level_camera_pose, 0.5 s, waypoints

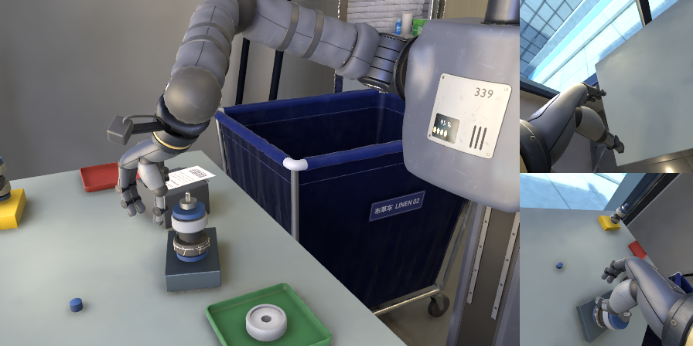R -179 327 624, -1 100 0, -78 0 62, 38, tips 15 20 124, 24 73 125, 6 73 126, -10 40 66, -21 39 60. L 219 236 212, 0 100 0, 85 0 52, 96, tips 15 12 123, 21 -106 124, 4 -106 125, -13 -107 122, -28 -104 102. Base. Camera 465, 0 39 92, 100 1 0
R455582406499600500422500562038t500500500i500500500m500500500r500500500l500500500 L555559303500600500585500552096t500500500i500500500m500500500r500500500l500500500 B500500500

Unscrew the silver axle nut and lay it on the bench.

R470572414499600500470500595038t500499500m500501499r500500499l500500499
